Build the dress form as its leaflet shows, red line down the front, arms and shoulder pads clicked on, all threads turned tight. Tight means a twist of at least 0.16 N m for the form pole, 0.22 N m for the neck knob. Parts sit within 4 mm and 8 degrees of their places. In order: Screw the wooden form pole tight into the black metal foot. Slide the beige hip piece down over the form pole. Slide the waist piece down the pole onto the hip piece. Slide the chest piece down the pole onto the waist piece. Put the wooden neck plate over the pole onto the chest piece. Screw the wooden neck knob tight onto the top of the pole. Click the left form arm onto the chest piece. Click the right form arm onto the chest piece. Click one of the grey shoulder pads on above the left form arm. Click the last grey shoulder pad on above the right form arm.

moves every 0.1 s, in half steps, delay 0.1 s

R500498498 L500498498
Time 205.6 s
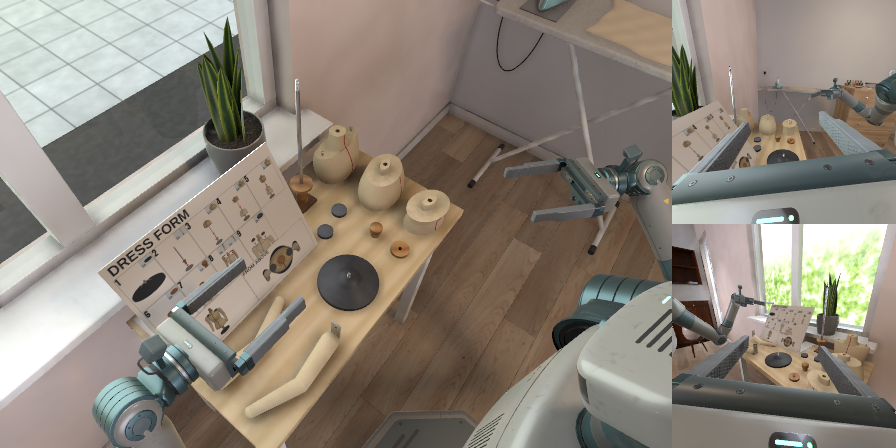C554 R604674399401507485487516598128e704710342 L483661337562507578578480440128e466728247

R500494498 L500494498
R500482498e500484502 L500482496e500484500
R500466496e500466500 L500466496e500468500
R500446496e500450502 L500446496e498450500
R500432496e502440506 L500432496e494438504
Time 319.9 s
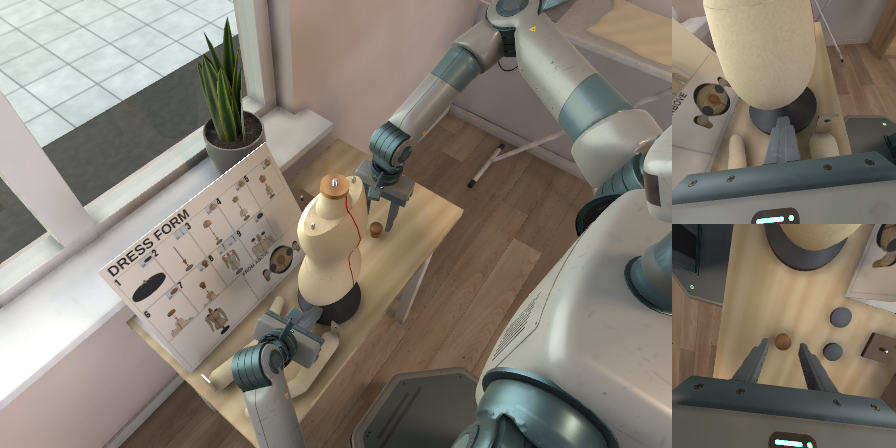C554 R536725414500600500413500550056e595616459 L501731355535565568589500454000e511719239

R500534500
hold
R500506500
hold
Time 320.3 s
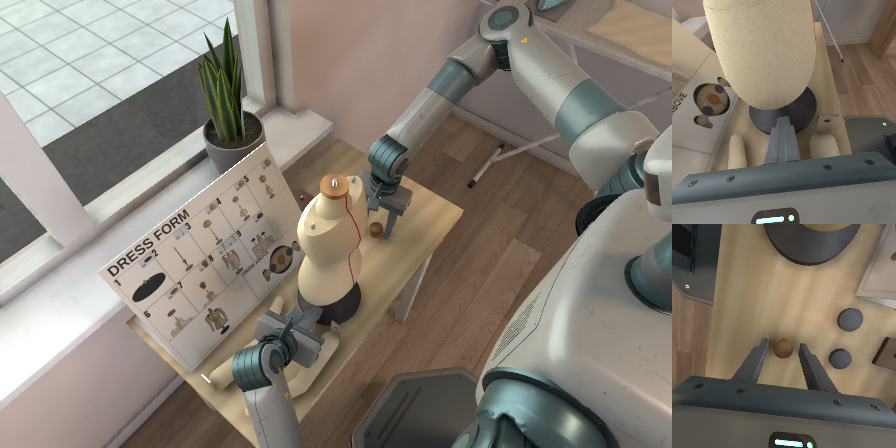C554 R536732413500600500413500550056e594622458 L501731355535565568589500454000e511719239

hold
R500498498500500500460
R500498498500500500460
R500498498500500500460
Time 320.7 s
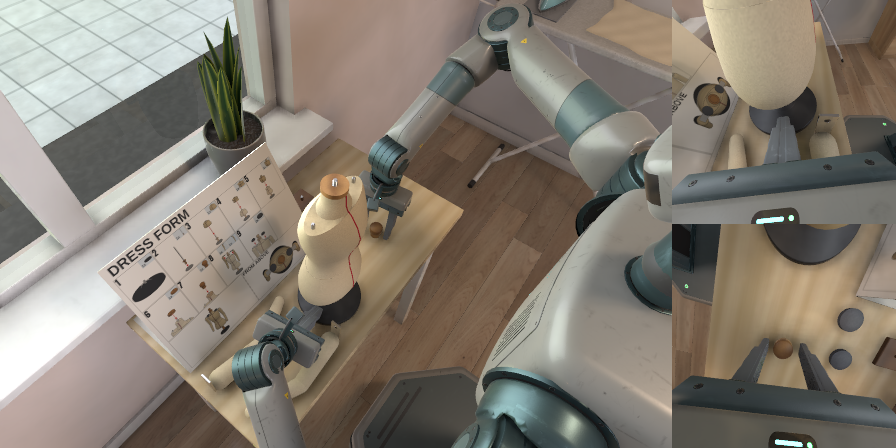C554 R536733413500600500413500550044e594622458 L501731355535565568589500454000e511719239

R502498500500500500490
R502500500500500500490
R502500500500500500490
R500500500
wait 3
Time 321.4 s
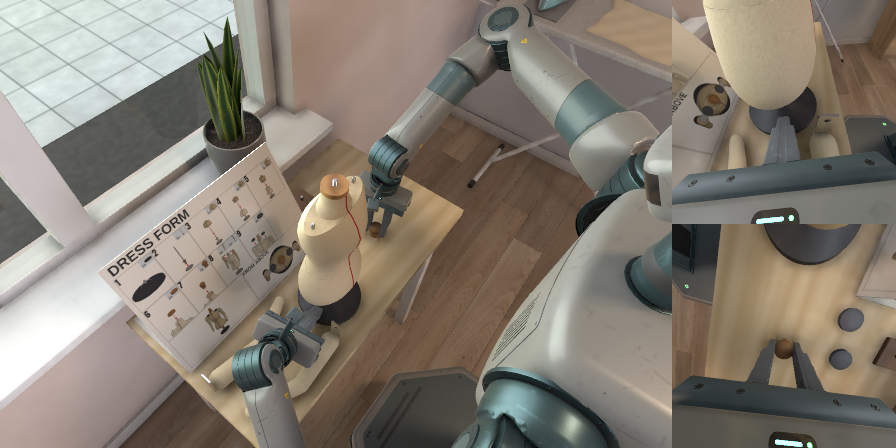C554 R536733413500600500413500550031e594622458 L501731355535565568589500454000e511719239

hold
R500478498
R500456498500498500500
R500432498500490500500
R500418496500478500500
R496398488500460500500e506432496
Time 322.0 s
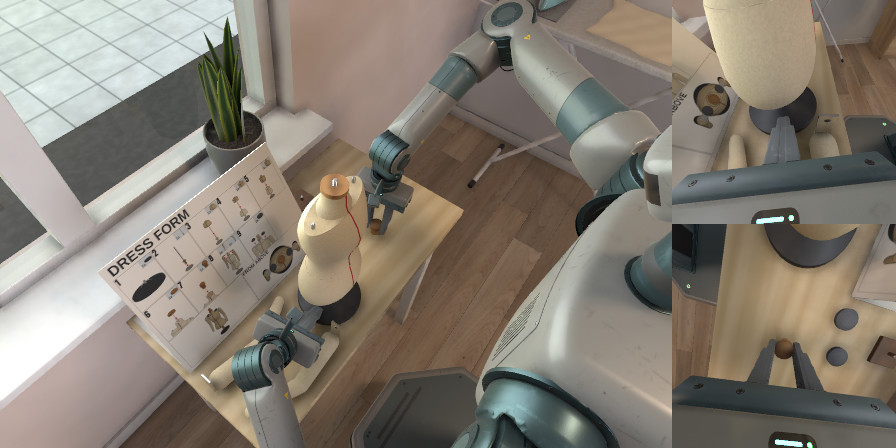C554 R536728413499600500412500548031e595619459 L501731355535565568589500454000e511719239

R491382480500444498500e498416492
R485366471500432498500e490406486
R483360463500428498500e491408484
R481356461500428500500e491410480
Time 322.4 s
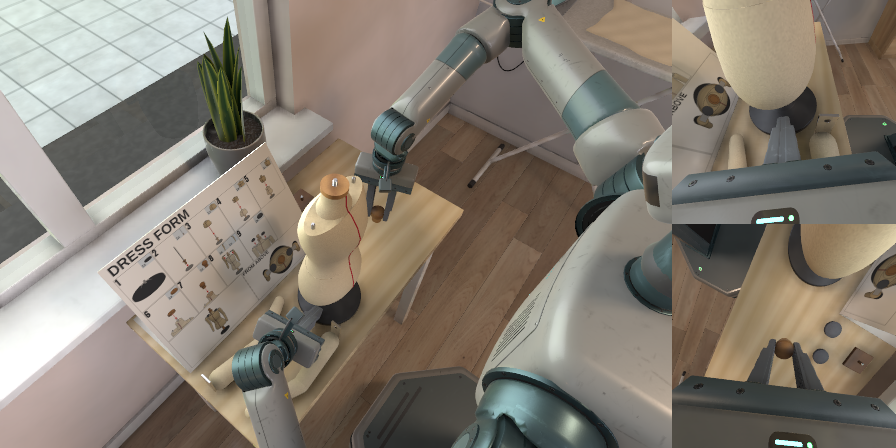C554 R535711411499600500403499525031e596607458 L501731355535565568589500454000e511719239

R481358461500430500500e493414478
R479356463500430500500e493418476
R481356463500430498500e495422476
R483354467500432498500e497426474
